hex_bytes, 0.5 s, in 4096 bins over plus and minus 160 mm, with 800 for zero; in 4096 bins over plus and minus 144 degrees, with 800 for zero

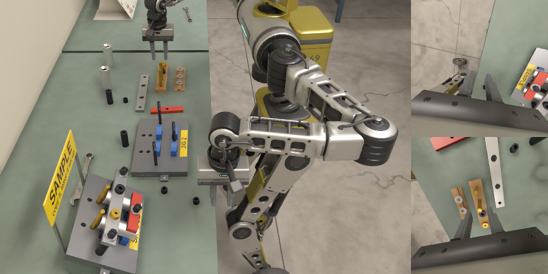R -170 801 1410, 0 100 1, -100 0 -2, 34. L 39 752 658, 0 100 0, -100 0 -2, 26. Base. Camera 924, 0 65 76, 100 0 0

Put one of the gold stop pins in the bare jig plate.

7DF7F58EB800800800B1B800800800800800800C42800800800
